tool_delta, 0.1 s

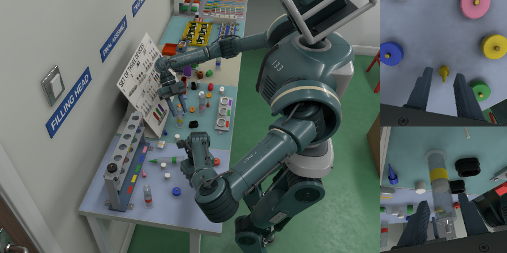R -42 908 1055, 36 73 -59, 86 -1 51, 40. L 27 957 725, -1 100 0, 87 1 50, 30. Base. Camera 991, 0 69 73, 100 0 0

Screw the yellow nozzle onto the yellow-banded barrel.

R500500500 L501501515500500500500 B500500500
